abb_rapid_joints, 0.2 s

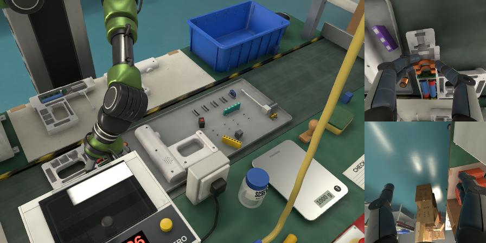R joints 92 -28 144 -42 -99 -91, -4 -462 994, -4 -30 -95, 99 -14 0, 126, tips 0 -75 146, 12 74 147, -12 74 147. L joints -26 27 50 38 -70 95, 547 -69 785, 0 6 -100, -17 -98 -6, 33, tips 0 27 145, 12 -18 144, -12 -29 147. Torso joints 700. Base. Camera 1018 -201 1469, -55 41 -72, 57 82 4
T_ROB_R: MoveAbsJ [92.3,-28.1,143.7,-41.9,-99.2,-91.1], vmax, fine, tool0;
T_ROB_R: g_MoveTo 126.1;
T_ROB_R: Set_thumb [0.0,-74.9,145.6];
T_ROB_R: Set_index [11.5,73.7,146.7];
T_ROB_R: Set_middle [-11.5,73.7,146.7];
T_ROB_L: MoveAbsJ [-26.0,27.2,50.0,37.7,-70.4,95.3], vmax, fine, tool0;
T_ROB_L: g_MoveTo 33.0;
T_ROB_L: Set_thumb [0.0,26.6,144.9];
T_ROB_L: Set_index [11.5,-18.0,144.3];
T_ROB_L: Set_middle [-11.5,-29.0,146.6];
Set_torso [699.6];
Set_base [0.0,0.0,0.0];

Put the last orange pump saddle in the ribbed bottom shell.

T_ROB_L: g_MoveTo 32.1;
T_ROB_L: Set_middle [-11.5,-29.6,147.1];
